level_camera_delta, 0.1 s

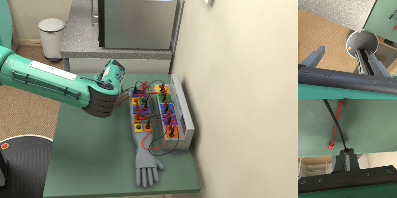R -209 890 943, -61 76 -23, 36 1 -93, 11. L -418 520 1311, 0 100 0, 30 0 -96, 110. Camera 931, 6 67 74, 100 -10 0

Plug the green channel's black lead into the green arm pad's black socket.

R518458498506504483489 L499500500500500500500
